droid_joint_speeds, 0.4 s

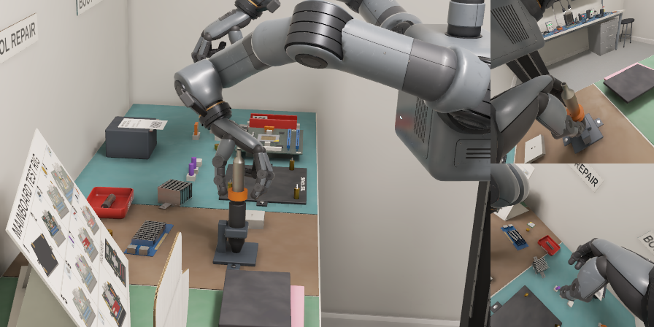R joints 35 103 -14 117 -87 69 -147, 485 -265 281, -1 0 -100, 100 5 -1, 48, tips 17 15 124, 26 79 124, 6 79 124, -13 40 66. L joints 109 29 -103 87 135 -103 -118, 468 64 134, 10 36 -93, 97 -24 1, 45, tips 17 -16 123, 26 -78 125, 6 -77 124, -13 -40 66. Torso joints 594. Base. Camera 600 1472 696, -9 -94 -34, -100 9 3

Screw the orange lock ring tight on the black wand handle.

[0.01, -0.01, 0.00, 0.00, -0.01, 0.02, 0.00, 0.51, 0.000, 0.000, 0.000, 0.000, 0.000, 0.000, 0.000, 0.000, 0.000, 0.000, 0.000, 0.000, -0.33, 0.49, 0.22, -0.20, 0.52, 0.49, 1.42, 0.53, 0.000, 0.000, 0.000, 0.000, 0.000, 0.000, 0.000, 0.000, 0.000, 0.000, 0.000, 0.000, -0.001, 0.000, 0.000, 0.000]
